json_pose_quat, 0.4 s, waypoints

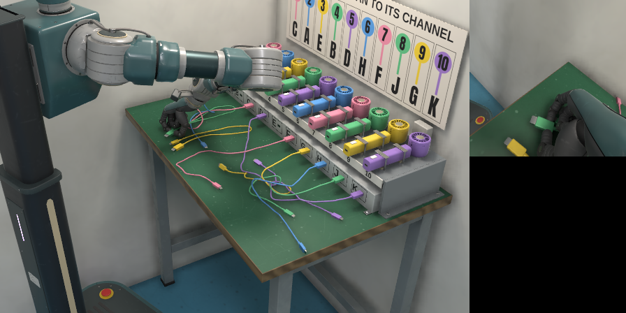R 382 2 -6, -21 -2 -98, 5 100 -3, 2, tips 18 34 105, 21 59 106, 7 43 71, -9 40 63, -21 39 57. Base. Camera -626 -1095 892, 64 54 -55, 65 -76 0
{"arm": {"position": [0.382, 0.002, -0.006], "rotation": [0.103, -0.026, -0.994, 0.011], "gripper": 0.002, "thumb": [0.018, 0.034, 0.105], "index": [0.021, 0.059, 0.106], "middle": [0.007, 0.043, 0.071], "ring": [-0.009, 0.040, 0.063], "little": [-0.021, 0.039, 0.057]}, "base": [0.000, 0.000, 0.000]}

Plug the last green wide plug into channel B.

{"arm": {"position": [0.381, 0.002, 0.007], "rotation": [0.104, -0.026, -0.994, 0.010], "gripper": 0.000, "thumb": [0.020, 0.052, 0.096], "index": [0.022, 0.044, 0.098], "middle": [0.007, 0.043, 0.066], "ring": [-0.009, 0.040, 0.059], "little": [-0.021, 0.040, 0.053]}}
